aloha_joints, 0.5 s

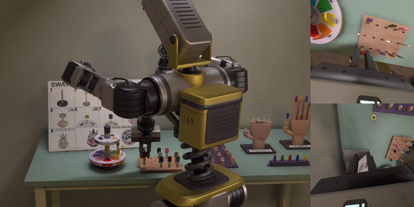R joints 81 46 -70 87 -98 103 141, 500 -260 232, 0 0 -100, -98 20 0, 24. L joints 95 8 -120 120 67 -61 89, 293 -11 77, 15 -9 -98, -50 -86 0, 16. Torso joints 433. Base. Camera -931 851 774, 76 -57 -31, -59 -81 3
[1.653, 0.138, -2.101, 2.100, 1.168, -1.073, 1.557, 0.14, 1.406, 0.796, -1.213, 1.516, -1.703, 1.805, 2.457, 0.22, 0.433, 0.000, 0.000, 0.000]

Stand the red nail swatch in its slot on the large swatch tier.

[1.799, 0.413, -2.143, 2.342, 1.187, -1.060, 1.481, 0.13, 1.406, 0.795, -1.214, 1.516, -1.704, 1.804, 2.458, 0.22, 0.433, 0.000, 0.000, 0.000]
